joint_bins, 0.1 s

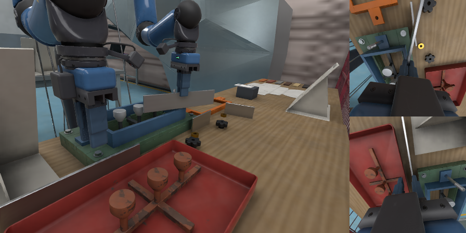R joints 13 8 93 0 -101 82, 474 -303 122, 0 0 -100, -100 8 0, 24. L joints -26 9 95 0 -104 91, 447 35 143, 0 1 -100, 90 -43 0, 6. Torso joints 816. Base. Camera 754 -464 279, -52 78 -36, 82 57 5

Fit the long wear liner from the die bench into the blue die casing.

128 128 128 128 128 128 65 116 130 125 128 129 148 0 128 128 128 128
